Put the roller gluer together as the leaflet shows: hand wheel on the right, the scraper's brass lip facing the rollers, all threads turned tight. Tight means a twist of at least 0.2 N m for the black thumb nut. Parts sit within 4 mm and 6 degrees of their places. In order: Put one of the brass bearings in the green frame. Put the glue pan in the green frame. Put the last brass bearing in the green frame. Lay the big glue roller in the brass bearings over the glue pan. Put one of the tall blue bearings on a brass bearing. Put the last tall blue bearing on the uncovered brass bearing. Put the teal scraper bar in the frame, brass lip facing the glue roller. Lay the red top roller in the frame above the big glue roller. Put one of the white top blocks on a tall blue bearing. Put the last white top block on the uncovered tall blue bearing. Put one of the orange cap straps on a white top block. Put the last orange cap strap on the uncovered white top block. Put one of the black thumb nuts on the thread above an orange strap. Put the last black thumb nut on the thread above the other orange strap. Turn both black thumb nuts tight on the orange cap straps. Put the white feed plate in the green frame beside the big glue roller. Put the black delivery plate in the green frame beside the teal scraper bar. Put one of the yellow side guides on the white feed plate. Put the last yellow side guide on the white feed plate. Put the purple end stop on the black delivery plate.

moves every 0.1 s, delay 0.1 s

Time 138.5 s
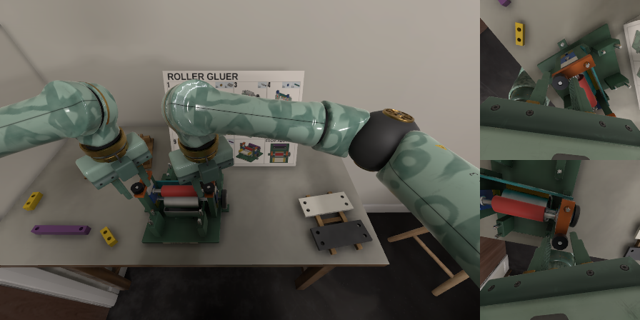C549 R480598316500600500580500560035e551556306 L439599316500600500555500583036e377548279 E500549

R499500499500449500500 L501500499500454500500
R500500499500449500500 L500499499500454500500
R501500499500453501465 L500499500500457500465
R500499499500471501500 L501499499500474500500
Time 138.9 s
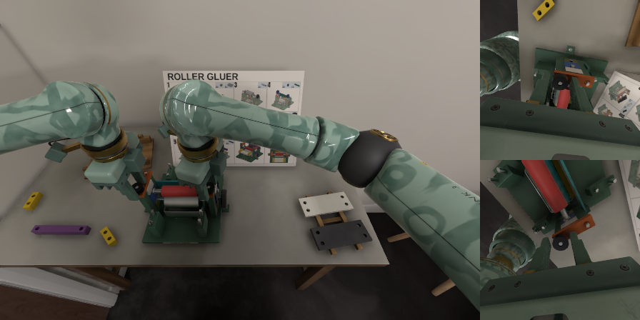C549 R480598316500600500523500597035e549561304 L439599316500600500497500600036e377546279 E500549

R500499500
L501500499500499500500
hold
hold
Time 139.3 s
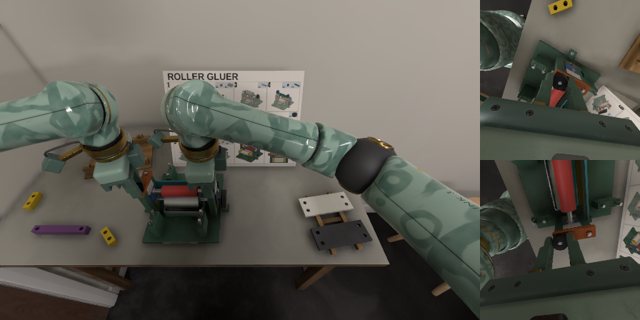C549 R480598316500600500498500600024e549563303 L439599316500600500473500596024e377545280 E500549

R499499499500522500500 L501499500500522500500
R499499499500543500500e503488504 L501499500500543500500
R500499499500550499500 L501499500500551500500
R500499499500551499500 L501499499500552500500
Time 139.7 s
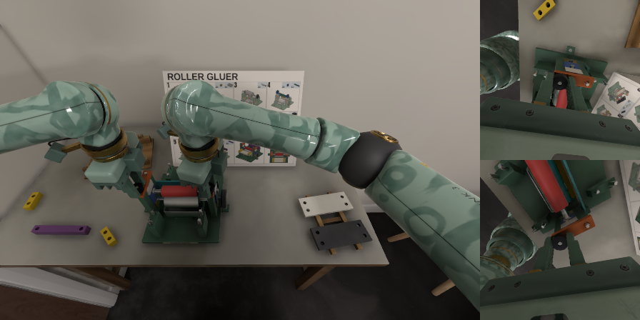C549 R480598316500600500538500593024e550561304 L439599316500600500513500599024e377546280 E500549

R500499499500552500500 L501499499500552499500
R500499499500551500500e502484504 L501499499500552499500
R500499499500551500500 L501499499500552500500
R500499499500550500500 L500499499500551500500
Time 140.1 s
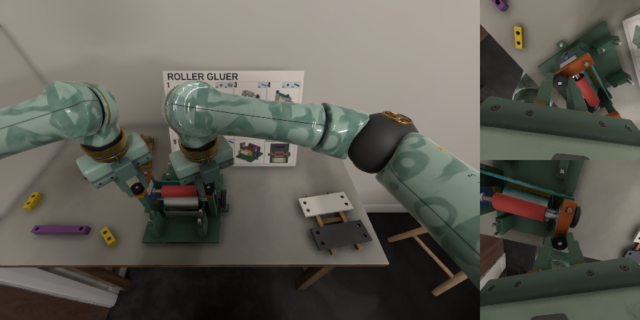C549 R480598316499600500592500539024e552553306 L439599316500600500580500561024e377550279 E500549

R500499499499551500500 L500499499500551499500
R500499499499551500500 L500499499500551500500
R500499499500551499500e500486501 L500499499500551500500
R500499499500550500500 L500499499499550500500e503514499
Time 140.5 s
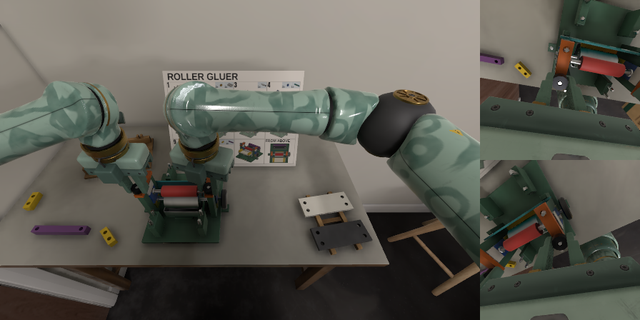C549 R480598316499600500593501463024e552546307 L439599316500600500599500487024e378554279 E500549

R500500499499550500500 L500499499500550500500
R500500499499551500500 L500499499500550499500
R500500499500551500500 L500499500499551500500
R500500499500550499500 L500499500500551500500
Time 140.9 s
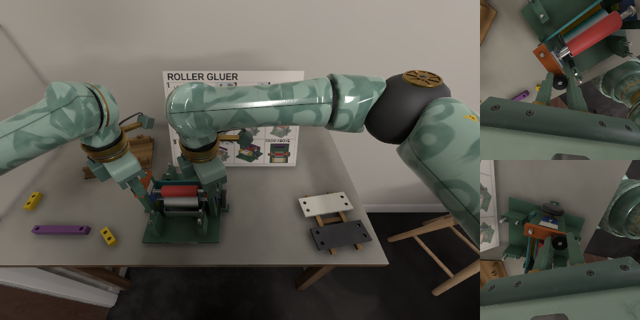C549 R480599316499600501540501408024e552539308 L439599316500600500562500421024e379560279 E500549

R500500499499551500500 L500499500500551499500
R500500499499547500500 L500499500500547500500
R500500499500529500500 L500499500500529500500
hold
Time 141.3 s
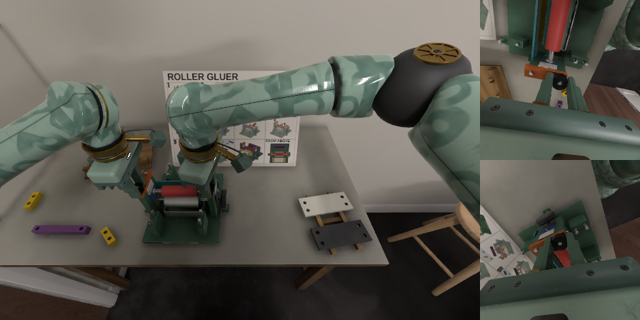C549 R480599316499600501471501404024e551531308 L439599316500600500495500400024e381565279 E500549

L500499500500501500500
hold
R500499499500496500511 L500499500500496500511
R500499499500478500500 L500500500500478500500e499497500
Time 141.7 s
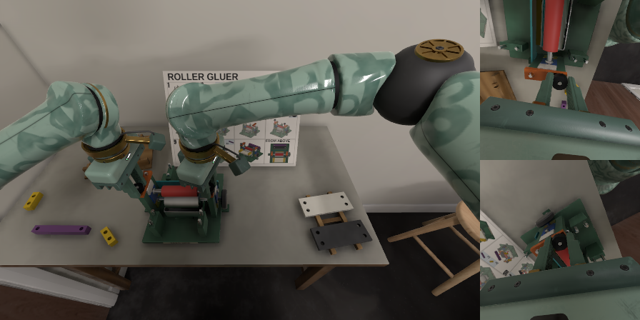C549 R480599316499600501468501405025e551530307 L439599316500600500492500400024e381565278 E500549

R500499500500459500500 L500500500500458500500
R500500500500451500500 L500500499500450500500
R500500500500449500500 L500499499500449500500
R500500500500449500500 L500499499500449500500
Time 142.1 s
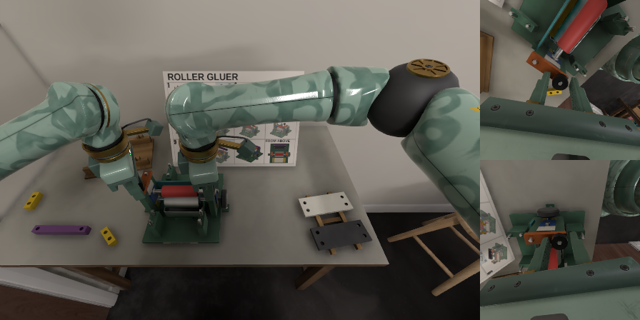C549 R480599316499600500528500404035e552536308 L439599316500600500551500414035e380562279 E500549

R500500500500449500500 L500499500500449500500
R500499499501449500500 L500499500500449500500e497492500
R500499499501449500500 L500500499500449500500
R500500500500449500500 L500500499500449500500
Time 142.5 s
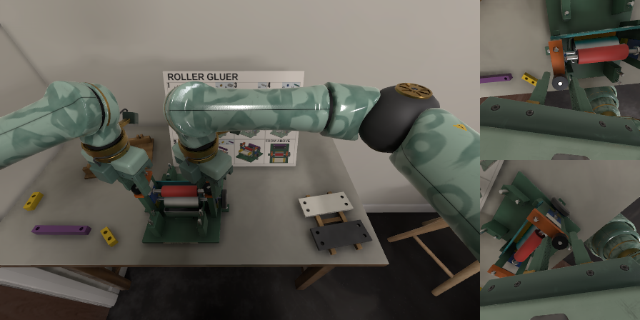C549 R480599316500600500592500461035e552545308 L439599316500600500599500485035e378556279 E500549

R500500500500449500500 L500499499500449501500
R500500499500449501500 L500499499500449501500
R500499499500449501500e499520497 L500499499500449500500
R500499499501449500500 L500499500500449500500
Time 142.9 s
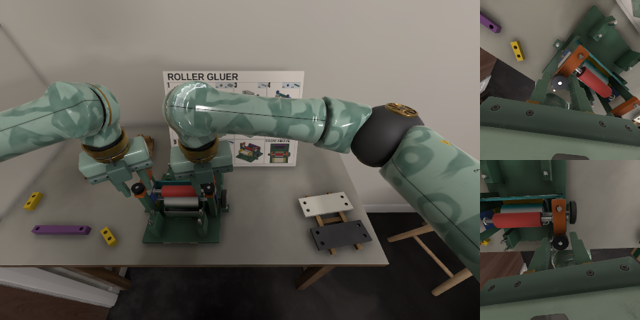C549 R480599316499600500596501528035e552550307 L439599316500600500586500551035e377552279 E500549

R500500499501449500500 L500500500500449500500
R500500499500449500500 L500500499500449500500
R500500499500449500500 L501499499500449500500
R500500499500449500500e495518494 L500499500500449500500
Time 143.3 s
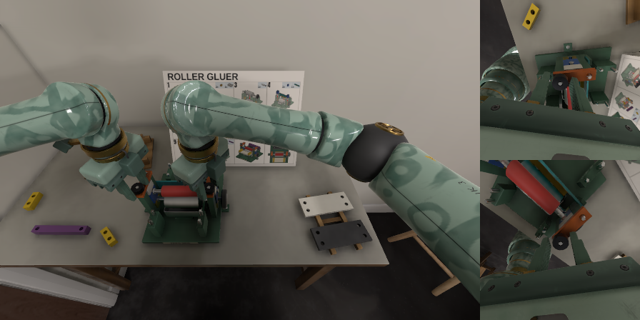C549 R480598316500600500548500588035e550558305 L439599316500600500525500597035e377548279 E500549

R501500500500449500500 L500499500500449501500
R500500500500449500500 L500499499500449501500
R500499499500452500465 L501499499500452500465
R500499499500471500500 L500500499500471500500
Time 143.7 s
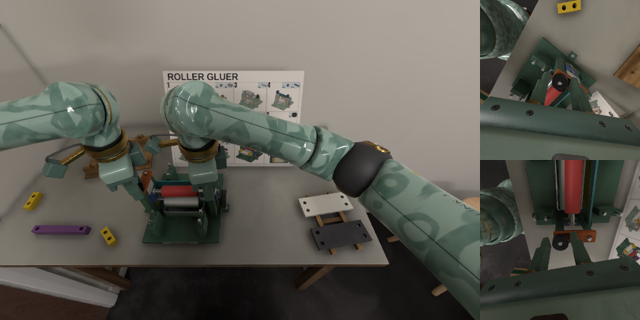C549 R480599316500600500472500596035e548565303 L439599316500600500449500586035e377543280 E500549

R500500500500491500500 L500500500500491500500
R500500499
L500500500500500500500
hold
hold
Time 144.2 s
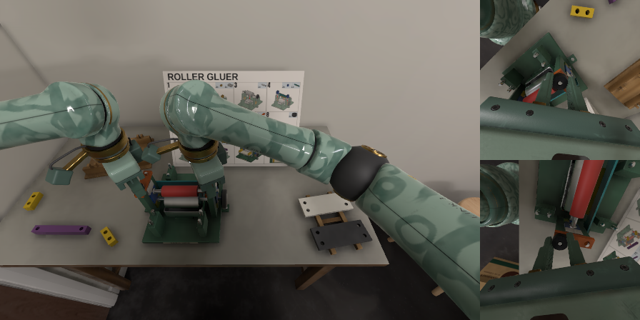C549 R480599316500600501457500590024e547567302 L439599316500600500436500576024e377542280 E500549

R500500499500522500500e502498501 L500500499500522500500
R500500499500544500500 L500500499500544500500
R500500499500551500500 L500500499500550500500
R500500499500551500500 L500500500500551500500
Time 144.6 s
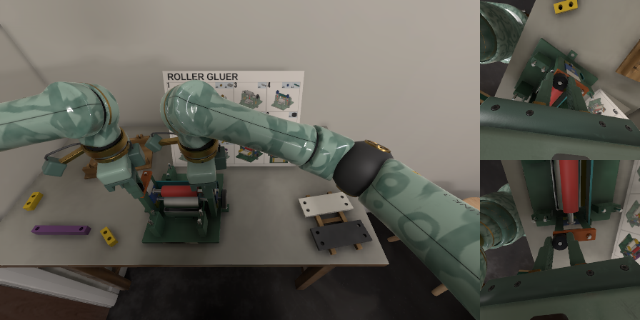C549 R480599316500600500498500600024e548565303 L439599316500600500473500596024e376544280 E500549

R500500499500551500500 L500500500500551500500
R500500499500551500500e504486504 L500500499500551500500
R500500499500551500500 L500500499500551500500e501512499
R500500499500551499500 L500500499500551500500
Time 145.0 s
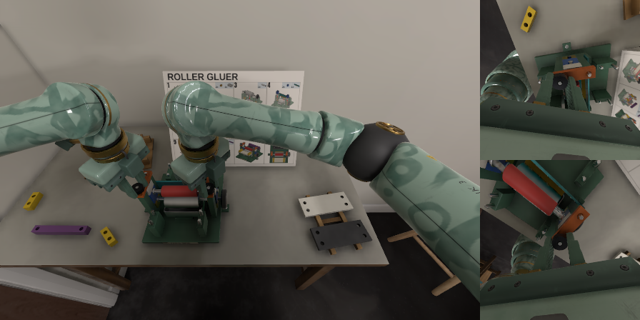C549 R480599316499600501569500573024e551557305 L439599316500600500548500587024e377548279 E500549

R500500499500551499500 L500500499500551500500
R500500499500551500500 L500500499499551500500
R500500499500551500500 L500500499499551500500
R500500499499551500500 L500500499500551500500
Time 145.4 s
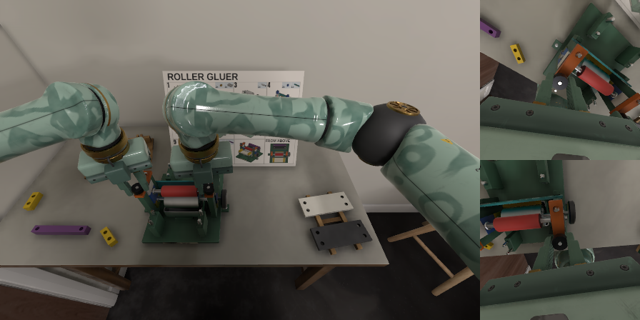C549 R480599316500600501600500503024e552550307 L439599316500600500596500528024e377552279 E500549

R500500499499551500500 L500500499500551499500
R500500499500551500500e499487501 L500500499500551499500
R500500499500551499500 L500500499500552500500
R500500499500551499500 L500500499500552500500e504514499
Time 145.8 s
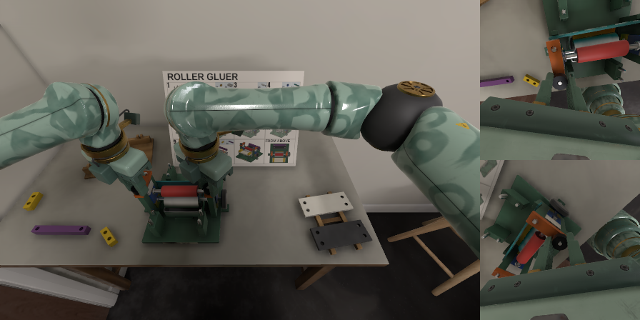C549 R480599316499600501573501432024e552543308 L439599316500600500588500452024e378556279 E500549

R500500499500551500500 L500500499500551500500
R500500499500551500500 L500500500500551500500
R500500499499551500500 L500500500499551500500
R500500499499547500500 L500500500499547500500
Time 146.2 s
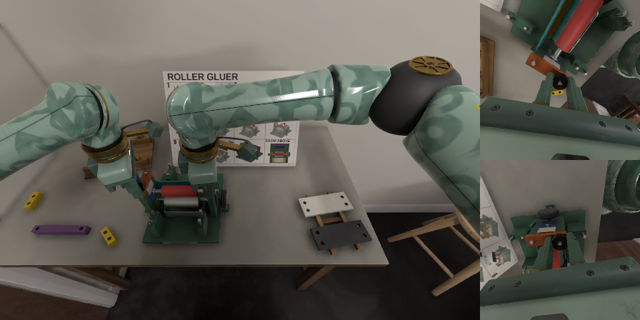C549 R480599316499600501503501400024e552535308 L439599316500600501527501404024e380562278 E500549

R500500499500529500500 L500500500500529500500
R500500499500510500500 L500500500500510500500
hold
hold
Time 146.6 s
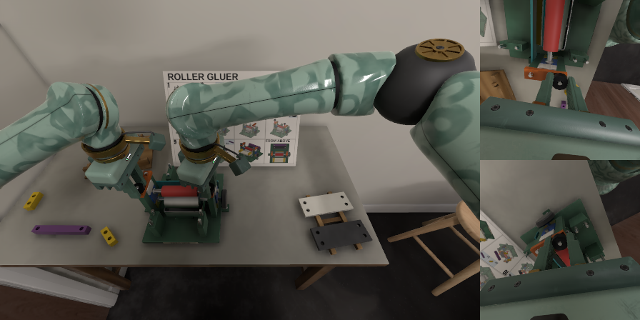C549 R480599316499600501468501405024e551530307 L439599316500600500492500400024e381565278 E500549

R500500499499478500511 L500500499500478500511e499498500
R500500499500456500500 L500500499500456500500
R500500500500449500500 L500500500500449500500
R500499500500449500500 L500499500500449500500
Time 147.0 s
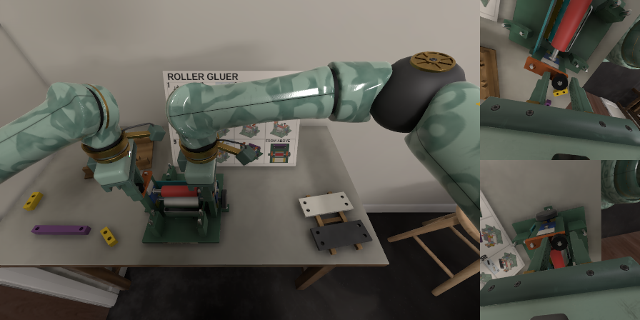C549 R480599315499600500510500400035e552534308 L439599316500600500534500406035e380563278 E500549

R500499500500449500500 L500499499500449500500
R500500500501449500500 L500499499500449500500
R500500500501449500500 L500499500500449500500
R500499499500449500500 L500500500500449500500
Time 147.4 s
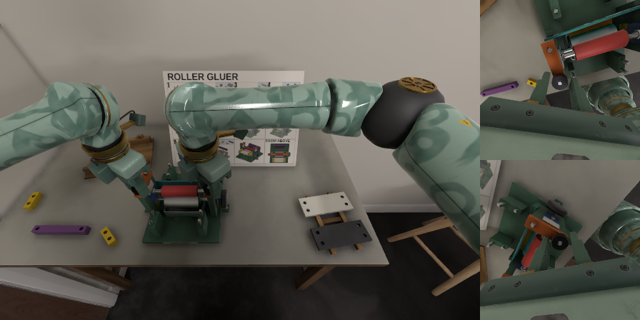C549 R480599316500600500577500436035e552541308 L439599316500600500590500457035e378557279 E500549

R500499499500449500500 L500500499500449500500
R500500499500449501500 L500499499500449500500e498493500
R500500500500449501500 L500499500500449501500
R500500500501449500500e497519497 L500500500500449501500
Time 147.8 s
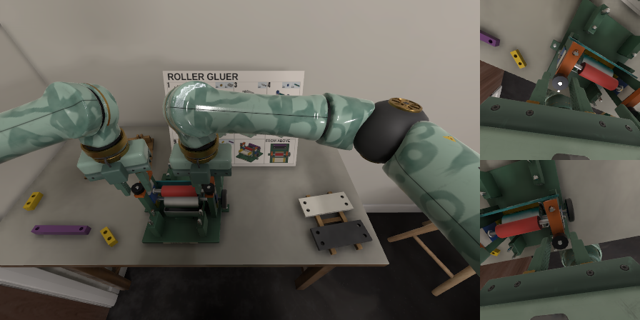C549 R480599316499600500600501509035e552548307 L439599316501600500594500534035e377553279 E500549

R500500499501449500500 L500499499500449500500
R500500499500449500500 L500499499500449500500
R500499499500449500500 L500499499500449500500
R500500499500449500500e495518495 L500500500500449500500
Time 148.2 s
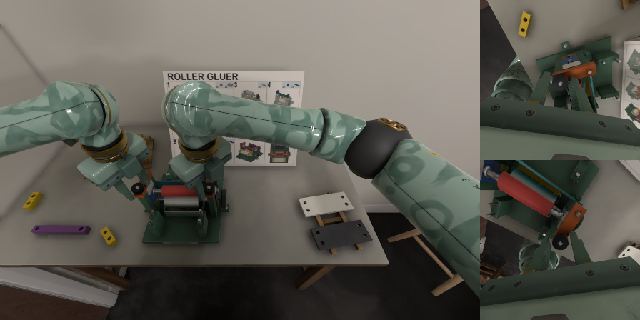C549 R480599316500600500564500577035e551556306 L439599316500600500543500591035e377548279 E500549

R500500499500449500500 L500500500500449500500
R500500500500449500500 L500499499500449501500
R500500500500449500500 L500499499500449501500
R500500499500453500465 L500499499500453500465
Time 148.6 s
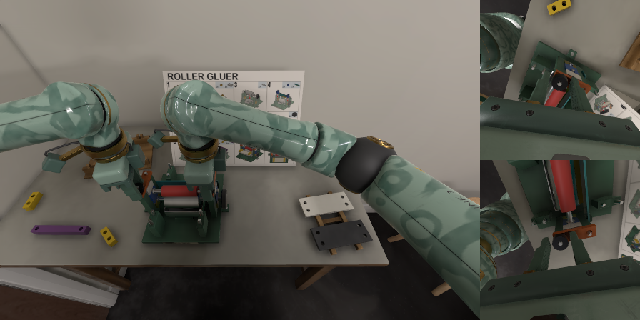C549 R480598316500600500491500600035e549563304 L439599316500600500466500594035e376544280 E500549

R500500499500470500500e496511495 L500499500500471500500
L500500500500490500500
hold
hold
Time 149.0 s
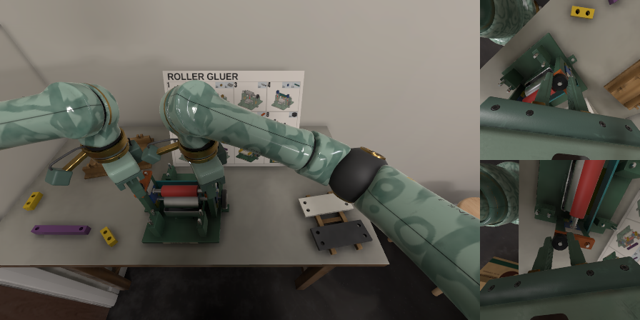C549 R480599316500600501456500590025e547567302 L439599316500600500435500576025e376542280 E500549

hold
R500500499500522500500 L500500500500522500500
R500500499500544500500 L500500500500543500500
R500500499500551500500 L501500500500550500500
R500500499500551500500e505486505 L501500499500551500500
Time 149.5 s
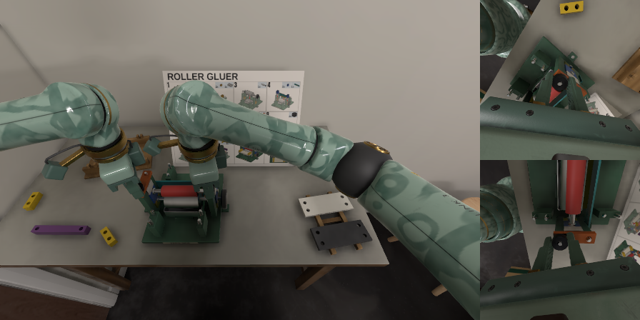C549 R480599316500600500487500599025e548564303 L439599316500600500462500593025e376544280 E500549

R500500499500551500500 L501500499500552499500
R500500499500552500500 L501500499500552499500
R500500499500552499500 L501500499500551500500
R500500498500551499500 L501500499500551500500
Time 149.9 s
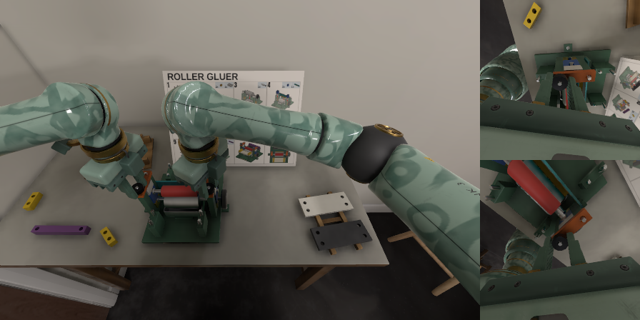C549 R480599316499600500561500579025e551557305 L439599316500600500539500592025e377547279 E500549

R500500498500551500500e502486503 L500500499500551500500
R500500498500551500500 L500500499500551500500
R500499499500551500500 L500500499500552500500e502513499
R500499499500551500500 L500500499499551500500
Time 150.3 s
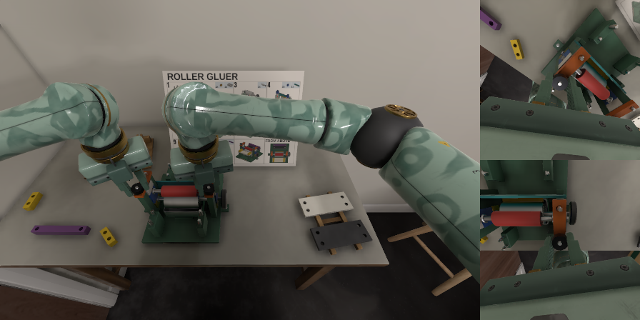C549 R480599316500600500599500513024e552550307 L439599316500600501593500538025e377551279 E500549

R500499499500551500500 L500500499499551500500
R500500499500551500500 L500500499500551500500
R500500499500551500500 L500500499500551499500
R500500499500551500500 L499500499500551499500
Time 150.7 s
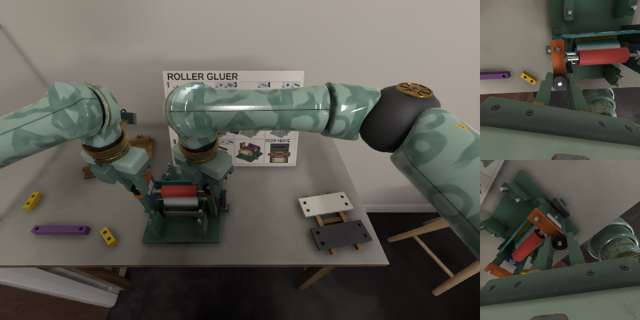C549 R480599316499600500579501439024e552542308 L439599316500600500592500461025e378556279 E500549

R500500499500551500500 L499500499500551500500e504514498
R500500499500550500500 L499500499500551500500
R500500499500550500500 L499500499500551500500
R500500499499547500500 L500500499500547500500
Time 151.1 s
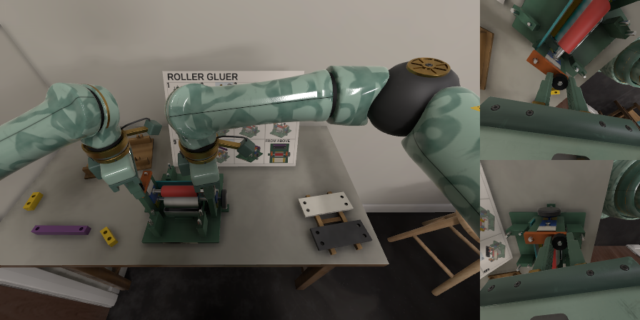C549 R480599316499600501514501401024e551534308 L439599316500600500538500407025e380562278 E500549

R500500499499530500500 L500500500500529500500
L500500500500510500500
hold
hold
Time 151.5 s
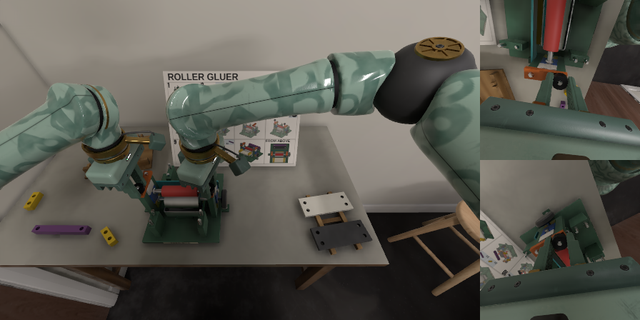C549 R480599316499600501468501405024e551530307 L439599316500600500493500400024e381565278 E500549

R500499499500478500511 L500500500500478500511
R500499499500457500500 L500500500500456500500
R500499499499449500500 L500500500500449500500e496490501
R500500500500448500500 L500499499500449500500
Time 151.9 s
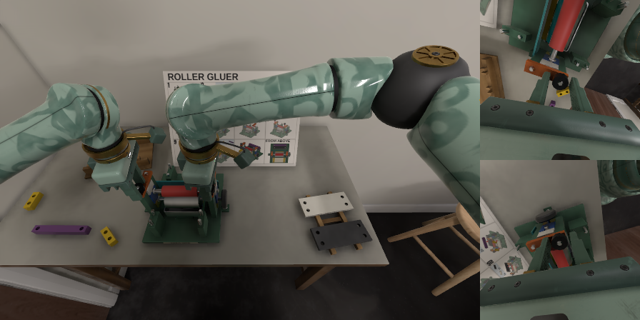C549 R480599315499600501500501400035e552533308 L439600316500600500525500403035e380562278 E500549

R500500500500449500500 L500499499500449500500
R500499500501449500500 L500499499500449500500
R500499500501449500500e501521499 L500499499500449500500
R500500499500449500500 L500499499500449500500
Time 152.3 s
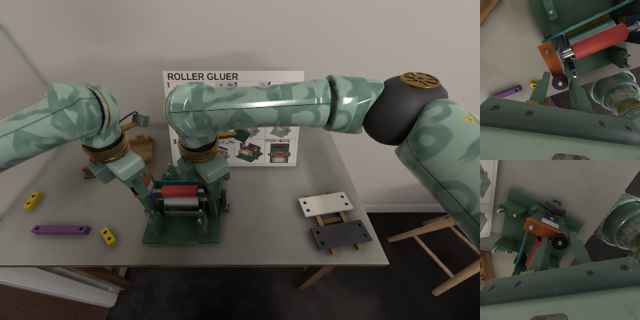C549 R480599316500600500571500429035e552541308 L439599316500600500586500449035e378557279 E500549

R500500500500449500500 L500500499500449500500
R500500500500449500500 L500500500500449500500
R500500499500449500500 L500499500500449500500
R500500499500449501500 L500499499500449500500
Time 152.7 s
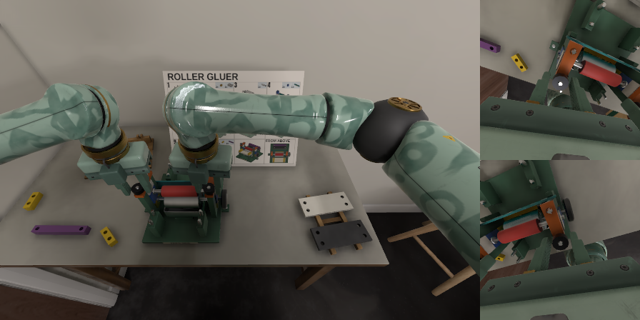C549 R480599316500600500600500500035e552549307 L439599316500600500597500525035e377552279 E500549

R500499499500449501500 L500499499500449500500
R500499499501449500500 L500499499500449500500
R500500499501448500500e495518495 L500500500500449501500
R500500499500449500500 L500500500500449501500
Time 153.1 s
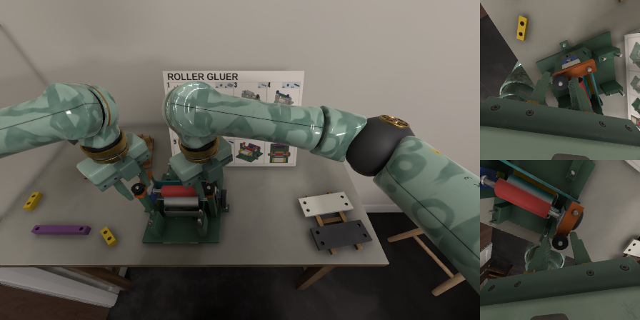C549 R480599316500600500571500571035e551556306 L439599316501600500551499586035e376548279 E500549

R500500500500449500500 L501499499500449500500
R500500500500449500500 L501499499500449500500
R500500499500449500500e494518494 L500500499500449500500
R500500499500453500465 L500500500500452500465
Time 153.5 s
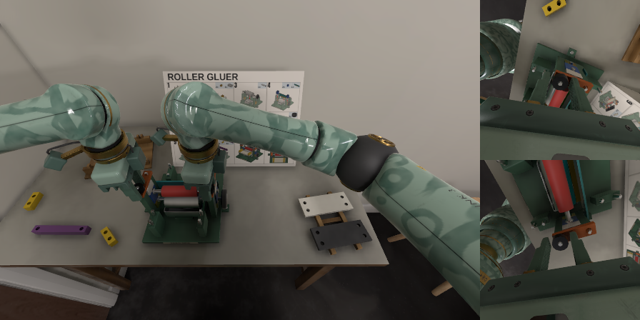C549 R480599316500600501500499600035e549563304 L439599316500600500475500597035e377544280 E500549

R500500499500471500500 L500499500500470500500
R500499500500490500500
hold
hold
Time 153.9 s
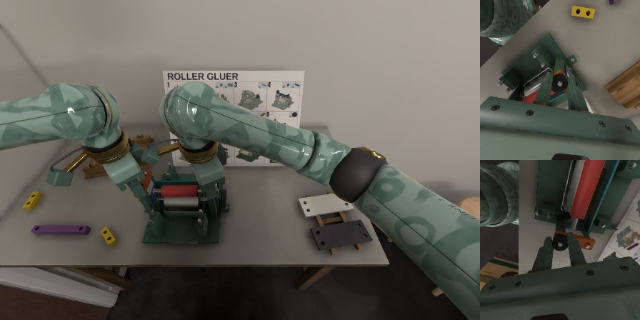C549 R480599316500600501455500589025e547567302 L439599316500600500434500575025e377542280 E500549

hold
hold
R500499499
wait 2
R500499499500523500500 L500499500500523500500
R500499499500546500500 L500499500500546500500
R500499499500554500500e505484506 L500499500500554499500
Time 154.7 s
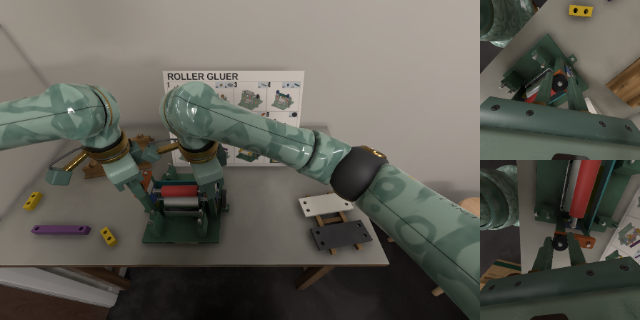C549 R480599316500600501469499595025e548566302 L439599316500600500446500584025e376543280 E500549

R500499499500554500500 L500499499500554499500
R500499499500554499500 L500499499500554500500e501512499
R500499498500555499500 L500499499500555500500
R500499498500555500500 L500499499500554500500
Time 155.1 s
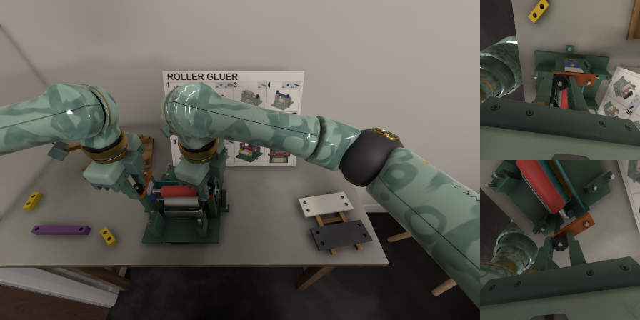C549 R480599316500600500548500588025e550559305 L439600316500600500525500597025e376547279 E500549

R500499498500554500500e503485504 L500499499500554500500
R500499498500554500500 L500499499500554500500
R500499498500554500500 L500499499500554500500
R500499498500554500500 L500499499500554500500
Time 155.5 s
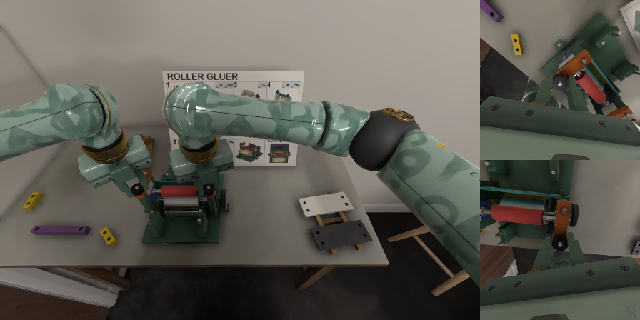C549 R480599316500600501597500523025e552551307 L439599316500600500588500547025e377551279 E500549

R499499498499550500500 L500499499500551500500
R499499498499531500500 L500499499500531500500
L500499499500510500500
R499499498500502500500
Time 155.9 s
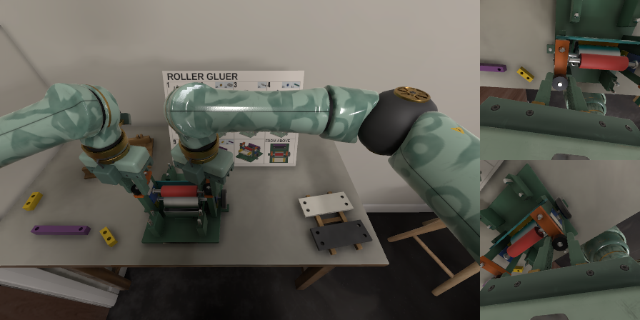C549 R480599316499600500590501457025e552544308 L439599316500600500598500481025e378555279 E500549

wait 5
L499499498
hold
hold
R499499498500519500500 L499499498500520500500
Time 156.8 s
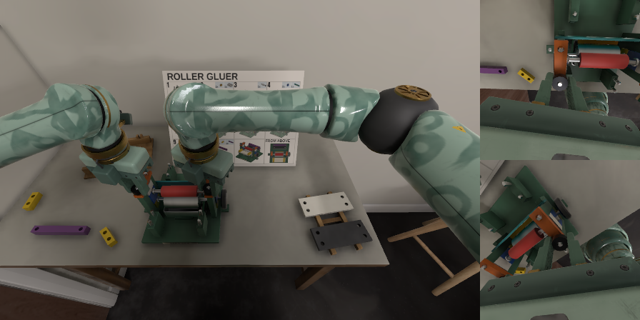C549 R480599316500600500590501456025e552544307 L439599316500600500598500480025e378555279 E500549

R499499498500536500500 L500499498500536500500
R499498498500527500500 L500499498500525500500
L499499498500509500500
hold
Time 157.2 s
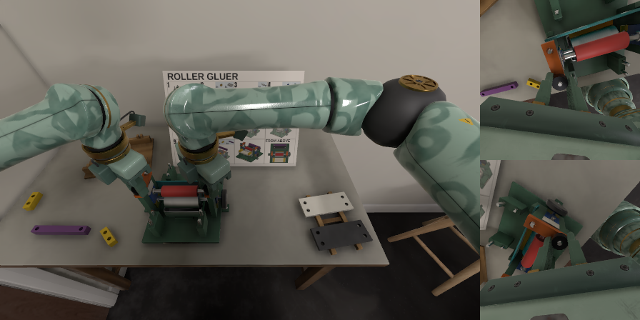C549 R480599315500600500570501428026e552541308 L439599316500600500586500449025e378557279 E500549

R500498500500501500500 L499499498
R500498500500504500500
R500499500500520500500
R500499499500534500500
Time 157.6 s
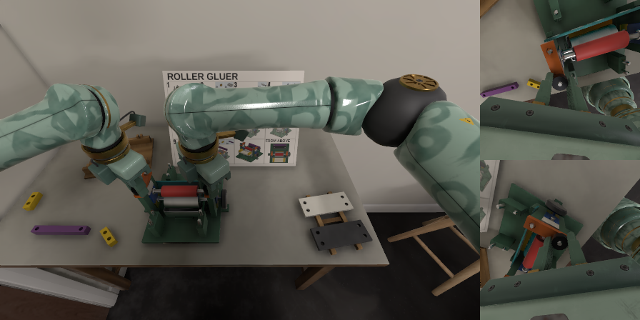C549 R480599315499600500565501424026e552540308 L439599316500600501586500448025e378557279 E500549

R500499499500525500500
hold
hold
R500499499500519500500
